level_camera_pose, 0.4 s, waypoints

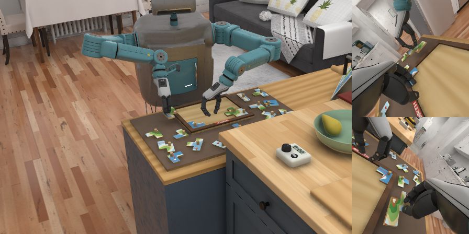R -94 889 1716, -1 100 1, 9 1 -100, 5, tips 16 36 124, 24 56 125, 7 55 126. L 99 897 1688, -1 100 0, 94 1 35, 18, tips 15 -30 124, 24 -63 125, 6 -63 126. Base. Camera 968, -3 48 88, 100 6 0
R477722679499600501509501400005t500500500i500500500m500500500 L525724672499600500594501535018t500500500i500500500m500500500 B500500500

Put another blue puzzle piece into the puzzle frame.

R495722674500600500567500426000t500504499i499499499m500498499 L537724680499600500557501582018m500499500
